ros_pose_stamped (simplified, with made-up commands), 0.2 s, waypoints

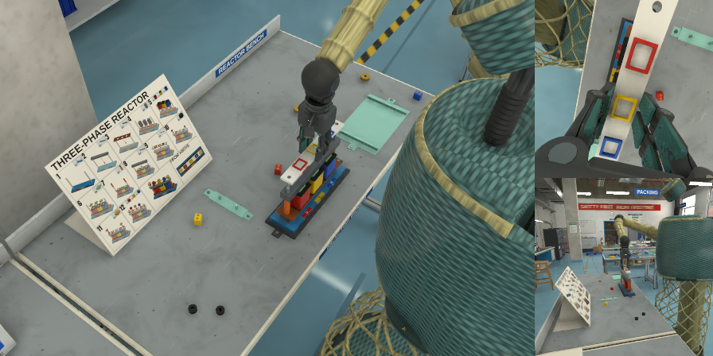R 463 -54 207, 0 -1 -100, 99 12 0, 35. Base. Camera -100 744 1253, 43 -47 -77, -74 -68 0
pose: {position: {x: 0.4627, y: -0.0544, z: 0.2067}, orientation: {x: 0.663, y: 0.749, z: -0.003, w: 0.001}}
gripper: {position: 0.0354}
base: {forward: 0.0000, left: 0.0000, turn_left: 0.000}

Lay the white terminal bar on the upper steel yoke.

pose: {position: {x: 0.4623, y: -0.0526, z: 0.2035}, orientation: {x: 0.663, y: 0.748, z: 0.000, w: -0.001}}
gripper: {position: 0.0209}
